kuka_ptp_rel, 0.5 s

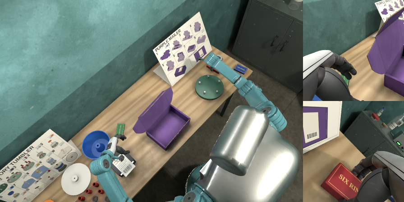R joints 45 38 -17 72 5 -98 82, 543 -533 818, 0 0 -100, 7 -100 0, 50, tips 15 14 124, 21 78 125, 4 79 125. L joints 47 47 -13 96 84 -85 8, 521 270 980, -21 -45 -87, -91 42 0, 62, tips 15 -8 124, 21 -85 126, 4 -85 126. Torso joints 263. Base. Camera 122 293 2067, 39 -24 -89, -69 -71 -11

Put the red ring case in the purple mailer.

R: PTP_REL {A1 0.52, A2 2.33, A3 1.68, A4 12.92, A5 1.58, A6 -12.60, A7 -1.39}
R: GRIP(35.3)
L: GRIP(61.4)
